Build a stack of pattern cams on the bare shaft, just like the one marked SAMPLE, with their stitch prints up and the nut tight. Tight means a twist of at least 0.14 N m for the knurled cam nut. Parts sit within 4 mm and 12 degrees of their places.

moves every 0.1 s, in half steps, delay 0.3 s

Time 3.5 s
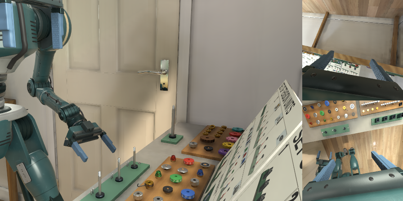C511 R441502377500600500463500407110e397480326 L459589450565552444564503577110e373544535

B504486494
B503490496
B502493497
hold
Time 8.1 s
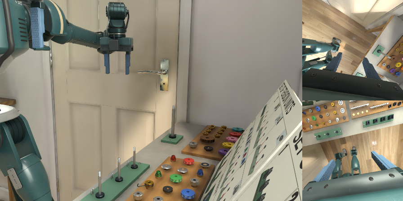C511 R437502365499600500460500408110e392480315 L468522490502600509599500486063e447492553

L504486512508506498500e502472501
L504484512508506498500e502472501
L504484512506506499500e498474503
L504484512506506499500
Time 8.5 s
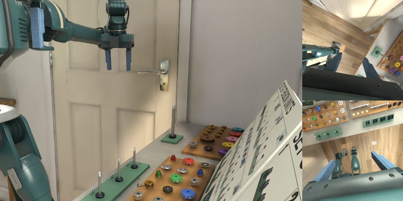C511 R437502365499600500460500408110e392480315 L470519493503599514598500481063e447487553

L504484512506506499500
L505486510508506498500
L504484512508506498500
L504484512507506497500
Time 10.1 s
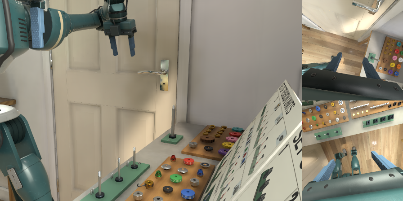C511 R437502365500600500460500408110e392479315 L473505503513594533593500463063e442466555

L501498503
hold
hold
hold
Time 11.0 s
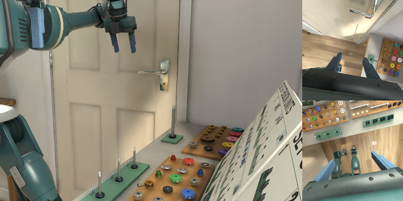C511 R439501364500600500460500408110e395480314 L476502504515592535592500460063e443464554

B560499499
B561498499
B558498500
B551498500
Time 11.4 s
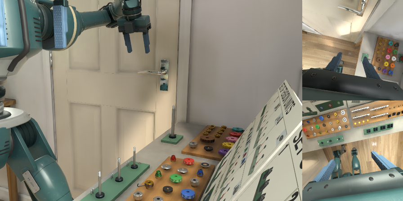C511 R456502356500600500460500408110e414480305 L493502496516592535592500460063e463465545

B541499500
B528500500
B513500500
hold
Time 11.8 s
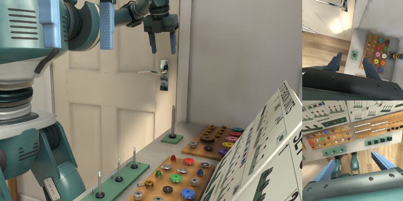C511 R480502345499600500460500408110e434480295 L517503485515592536592500460063e483464536

hold
hold
hold
hold
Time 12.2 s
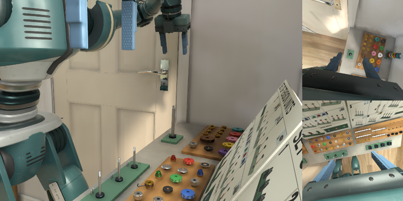C511 R482502344499600500460500408110e437480294 L519502484515592536592500460063e486464534

hold
hold
R500506500e500506500 L500506500e500506500
R500520500e500520500 L500520500e500520500
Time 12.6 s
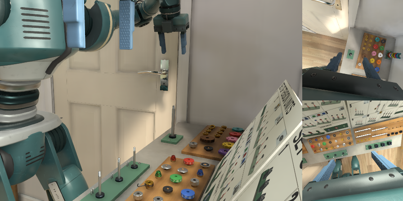C511 R482502344500600500460500408110e437480294 L519502484516592535592500460063e486464534

R500536500e500536500 L500536500e500534500
R500548500e498544499 L500548500e500544500
R500554500e498548499 L500554500e502550501
R500544500e498542499 L500544500e500544500
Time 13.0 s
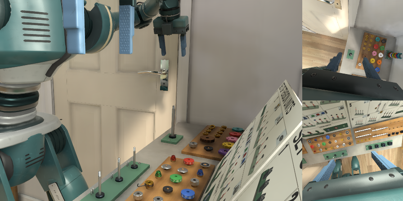C511 R482507344500600500460500408110e437484294 L519508484516592535592500460063e486468534

R500540500e500542500 L500540500e500540500
R500538500e500540500 L500538500e500540500
R500542500e500542500 L500542500e500542500
R500542500e500542500 L500542500e500542500
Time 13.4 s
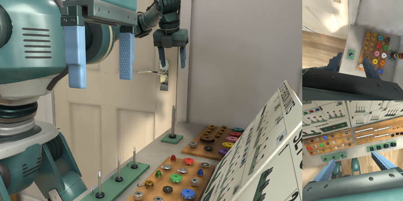C511 R482517344500600500460500408110e437493294 L519518484515592535592500460063e486478534

R500540500e500542500 L500540500e500540500
R500536500e500538500 L500536500e500538500
R500528500e502532501 L500526500e498532499
Re502516501 L500512500
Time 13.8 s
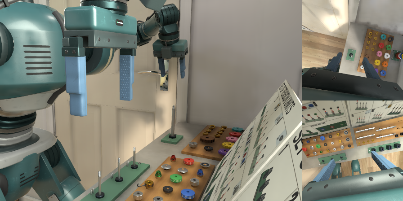C511 R482526344500600500460500408110e437502294 L519526484516592535592500460063e486487534

L500502500
hold
hold
hold
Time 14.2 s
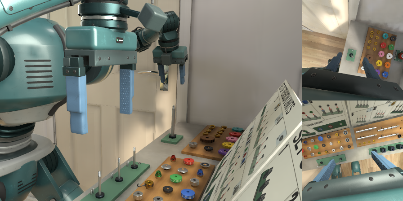C511 R482528344500600500460500408110e437506294 L519529484516592535592500460063e486491534

L512516496
L527532491e515502491
L547556482e531502481
L564574477e541500472
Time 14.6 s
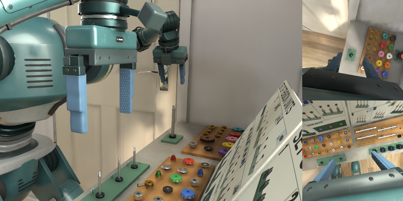C511 R482528344500600500460500408110e437506294 L520530484516592535592500460063e486490534

L574586473e550506465
L575588471e553514460
L576588470e555518457
L575588471e554520451
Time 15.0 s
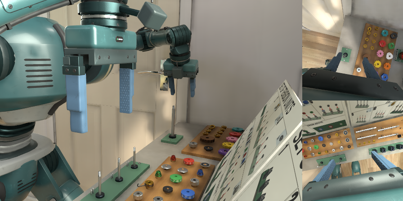C511 R482528344500600500460500408110e437506294 L533544479515592536592501460063e495491528

L565588475e547524456
L551584480e538532462
L528560489e522528481
L511534497
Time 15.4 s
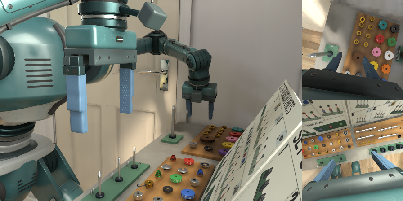C511 R482528344500600500460500408110e437506294 L549565473515592536592501460063e506495519

L503514499
L501506498
hold
hold
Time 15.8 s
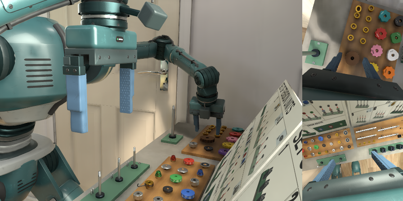C511 R482528344500600500460500408110e437506294 L551572472515592535592500460063e509499516

hold
L500502500
L501504498
L502508497
L501510498
L500512500
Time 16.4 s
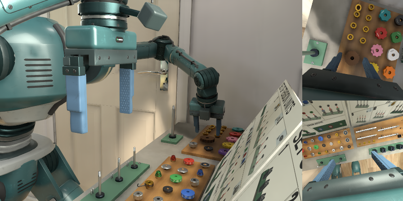C511 R482528344500600500460500408110e437506294 L551572472515592535592500460063e509499516

L500512500
L500512500
L500512500
L500512500
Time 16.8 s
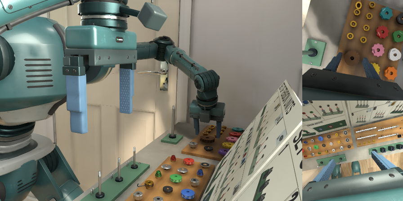C511 R482528344500600500460500408110e437506294 L552575471515592535592500460063e510500515

L500512500
L500510500
L500510500
L500512500
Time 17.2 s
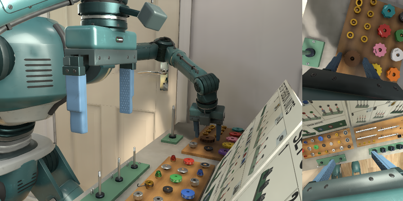C511 R482528344500600500460500408110e437506294 L552577471515592535592500460063e510500514

L500512500
L500512500
L500500500
hold
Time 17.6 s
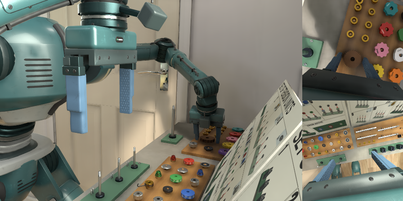C511 R482528344500600500460500408110e437506294 L552580471515592535592500460063e511501514

hold
hold
hold
hold
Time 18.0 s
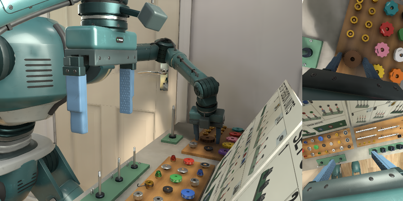C511 R482528344500600500460500408110e437506294 L552580471516592535592500460063e511501514

L500498500
L500496500503502499474
hold
hold
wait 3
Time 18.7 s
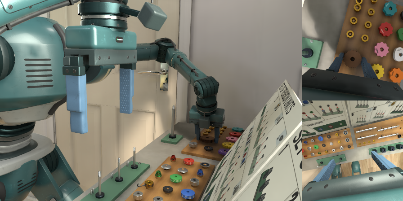C511 R482528344500600500460500408110e437506294 L552579471516592536591500459050e511501514

L498474499
L494446501
L481412507
L463392514
L435392525
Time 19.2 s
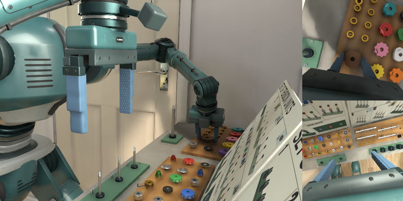C511 R482528344499600500460500408110e437506294 L551574471516592536591500459050e510500515

L413404533
L402418540
L402434540
L421474531
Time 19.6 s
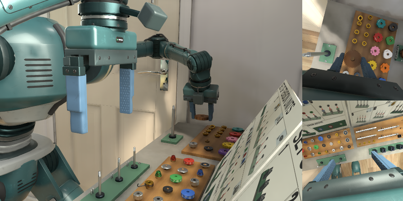C511 R482528344499600500460500408110e437506294 L541554475517592536591499459050e500498526

L445510520
L472524511
L491520504
L500512500
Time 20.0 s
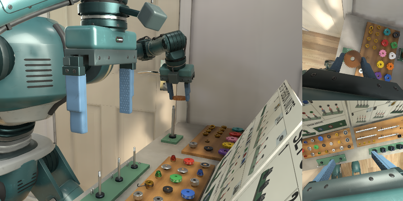C511 R482528344500600500460500408110e437506294 L523545482517592536591499459050e490502534

L500506500
L500502500
hold
hold
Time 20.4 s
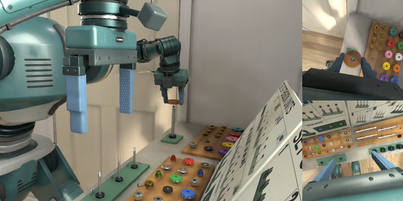C511 R482528344499600500460500408110e437506294 L521548483516592537591500459050e489503534

L499500497
L500502496
L500502496
L501502498499500502500
L500504500
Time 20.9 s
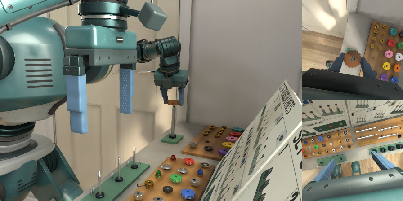C511 R482528344500600500460500408110e437506294 L521548483516592536591500459050e489503534

L500508500
L500510500
L500510500
L500512500
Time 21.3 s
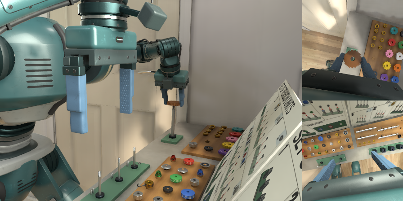C511 R482528344500600500460500408110e437506294 L521549482515592536591501459050e490503534

L498512499
L498510499
L500510500
L502510501
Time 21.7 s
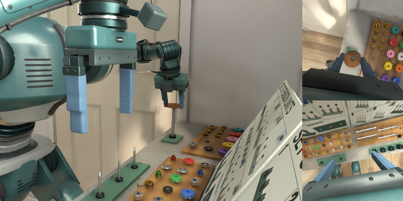C511 R482528344500600500460500408110e437506294 L521552482515592536591501459050e490503534

L500510500
L500510500
hold
hold
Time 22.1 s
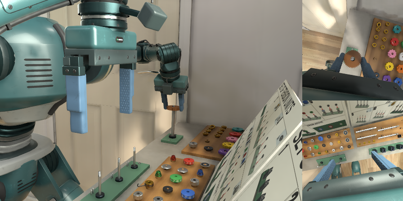C511 R482528344500600500460500408110e437506294 L521554482515592536591501459050e490504534

hold
L500514500
L500530500
L500552500
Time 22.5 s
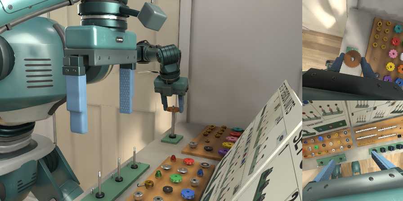C511 R482528344500600500460500408110e437506294 L521555482515592536591501459050e490504534

L500568500
L500576500e507504493
L500574500498500499500e511502490
L500558500e511504493
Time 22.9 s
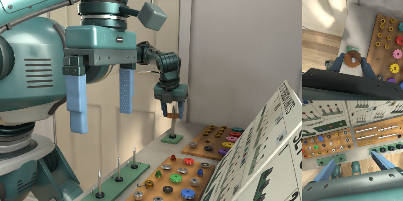C511 R482528344500600500460500408110e437506294 L521565482515592536591501459050e490505534

L500542500500500500514e509506496
L500522500500500500509
hold
hold
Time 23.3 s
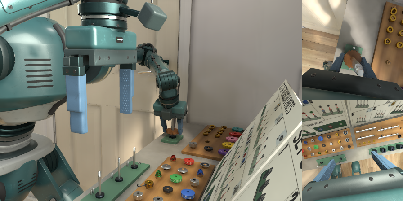C511 R482528344500600500460500408110e437506294 L521578482516592536591500459054e493506532

hold
hold
L500478500
L500450500
L500416500
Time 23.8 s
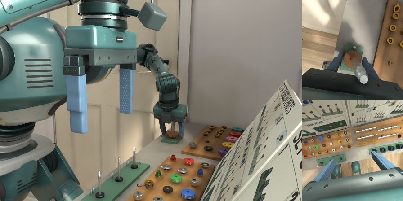C511 R482528344500600500460500408110e437506294 L521579482516592536591500459059e493506532

L500390500
L500380500
L504390500500500500475
L518426504
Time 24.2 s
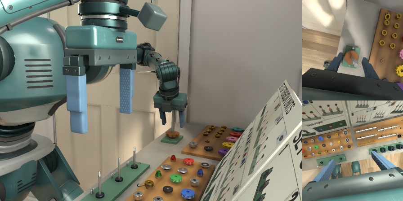C511 R482528344500600500460500408110e437506294 L521559482516592536591500459059e490505534

L537470509
L563518513
L585554518
L598572524
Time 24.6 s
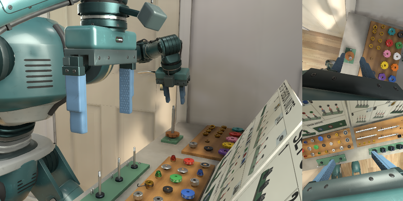C511 R482528344500600500460500408110e437506294 L526547484516592535591500459034e490503534

L600576525e527494479
L588580522
L569578518
L540560511
